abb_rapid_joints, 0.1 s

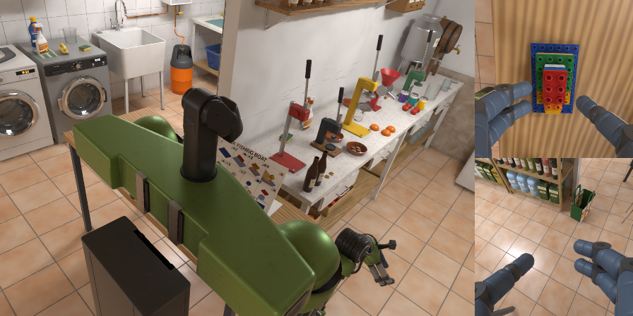R joints -1 8 131 -7 -81 129, 576 -305 389, 40 -59 -70, -84 -54 -2, 43, tips 0 -30 145, 12 30 146, -12 30 146. L joints 55 33 59 33 -68 120, 486 705 135, 0 1 -100, 100 3 0, 48, tips 0 33 145, 12 -32 146, -12 -32 146. Torso joints 816. Base. Camera -315 -373 1259, 63 52 -58, 70 -71 12
T_ROB_R: MoveAbsJ [-1.2,8.2,130.7,-7.1,-80.7,129.0], vmax, fine, tool0;
T_ROB_R: g_MoveTo 42.9;
T_ROB_R: Set_thumb [0.0,-30.3,145.0];
T_ROB_R: Set_index [11.5,29.6,146.5];
T_ROB_R: Set_middle [-11.5,29.6,146.4];
T_ROB_L: MoveAbsJ [55.2,33.3,58.8,33.4,-68.4,120.4], vmax, fine, tool0;
T_ROB_L: g_MoveTo 47.7;
T_ROB_L: Set_thumb [0.0,33.1,145.4];
T_ROB_L: Set_index [11.5,-31.8,146.4];
T_ROB_L: Set_middle [-11.5,-31.8,146.5];
Set_torso [815.8];
Set_base [0.0,0.0,0.0];

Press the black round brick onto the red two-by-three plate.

T_ROB_R: MoveAbsJ [-1.1,8.1,130.8,-7.0,-80.7,128.9], vmax, fine, tool0;
T_ROB_R: g_MoveTo 42.7;
T_ROB_R: Set_thumb [0.0,-30.6,145.1];
T_ROB_R: Set_index [11.5,30.0,146.4];
T_ROB_R: Set_middle [-11.5,29.8,146.3];
T_ROB_L: MoveAbsJ [53.5,18.4,80.8,35.1,-67.0,107.4], vmax, fine, tool0;
T_ROB_L: g_MoveTo 49.2;
T_ROB_L: Set_thumb [0.0,33.7,145.1];
T_ROB_L: Set_index [11.5,-32.7,146.4];
T_ROB_L: Set_middle [-11.5,-32.8,146.4];
Set_base [-0.1,0.0,0.0];
